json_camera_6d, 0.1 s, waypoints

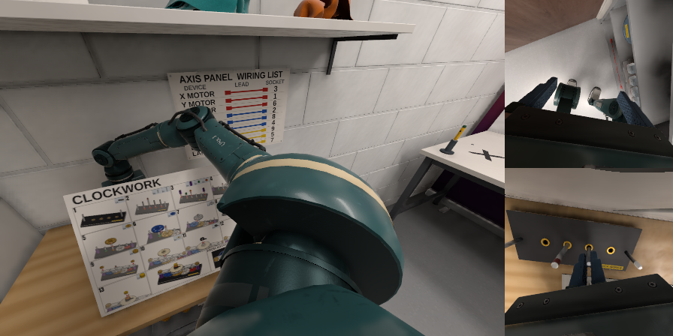R -405 132 620, 0 83 56, 73 -38 56, 8. L -284 599 272, -8 77 63, 18 -61 77, 110. Base. Head -72 34. Camera 1313, 0 -82 -57
{"right": {"position": [-0.405, 0.132, 0.620], "rotation": [-0.679, -0.414, 0.606, 0.734, -0.383, 0.561], "gripper": 0.008}, "left": {"position": [-0.284, 0.599, 0.272], "rotation": [-0.981, -0.174, 0.086, 0.176, -0.613, 0.770], "gripper": 0.110}, "base": [0.000, 0.000, 0.000], "head": [-1.260, 0.601]}

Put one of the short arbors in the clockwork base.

{"right": {"position": [-0.405, 0.131, 0.622], "rotation": [-0.677, -0.416, 0.607, 0.736, -0.390, 0.553], "gripper": 0.000}, "left": {"position": [-0.284, 0.599, 0.272], "rotation": [-0.981, -0.174, 0.086, 0.176, -0.613, 0.771], "gripper": 0.110}, "base": [0.000, 0.000, 0.000], "head": [-1.258, 0.601]}
